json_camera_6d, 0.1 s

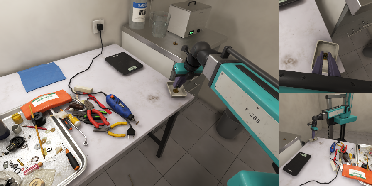R 205 -43 875, -15 47 87, 98 -6 20, 15. Camera 588, 9 -73 -68
{"arm": {"position": [0.205, -0.043, 0.875], "rotation": [-0.151, -0.881, 0.448, 0.977, -0.064, 0.203], "gripper": 0.015}}

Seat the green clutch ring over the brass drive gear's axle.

{"arm": {"position": [0.205, -0.041, 0.877], "rotation": [-0.151, -0.881, 0.449, 0.977, -0.064, 0.203], "gripper": 0.000}}
